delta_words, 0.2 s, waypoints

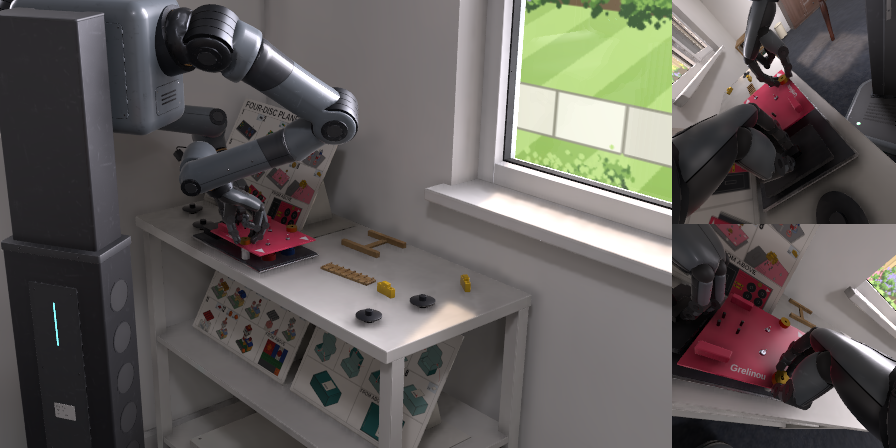R -205 784 2067, -1 100 1, 93 0 37, 18, tips 17 29 123, 25 63 124, 6 63 124, -13 42 58. L -260 802 2238, 0 100 0, -64 0 77, 9, tips 16 -33 123, 24 -58 125, 6 -58 125, -14 -43 56. Base. Camera 849, 0 34 94, 100 0 0

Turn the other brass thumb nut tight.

R left 1 away 1 cw 6 tipright 1 open 4t499498500i500502500m500502500r500500501 L left 1 down 4 away 1 tipaway 0 close 9t501482494i499511496m500508497r500501500 B500500499
